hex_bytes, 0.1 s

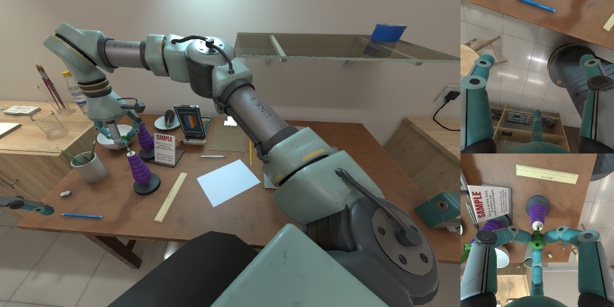R -315 325 401, 0 100 0, -58 0 -81, 23, tips 0 -19 132, 17 10 132, -17 10 132. L -449 336 127, 0 100 0, 75 0 66, 142, tips 0 82 147, 71 -41 147, -71 -41 147. Base. Head -41 43. Camera 546, 0 68 73, 100 0 0

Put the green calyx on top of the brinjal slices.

8017FE80E800800800F15800800800800800800800800800800800800800800800000800800800800800800800800800800800800800800
